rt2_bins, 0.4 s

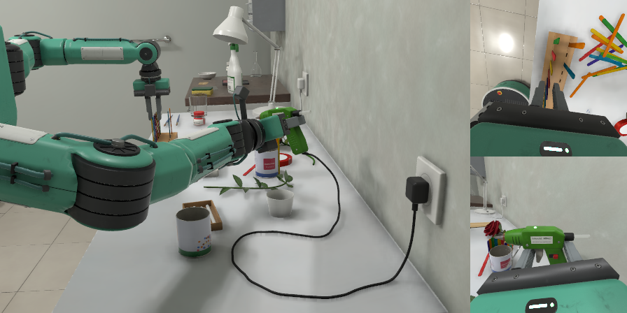R 735 241 181, 68 73 -3, 69 -62 37, 55. L 335 680 114, 0 5 -100, 100 4 0, 17. Base. Camera 636 -801 438, -3 95 -30, 100 2 -4

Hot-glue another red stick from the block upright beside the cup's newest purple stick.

0 128 128 128 128 128 128 127 128 128 124 128 128 129 214 128 128 128
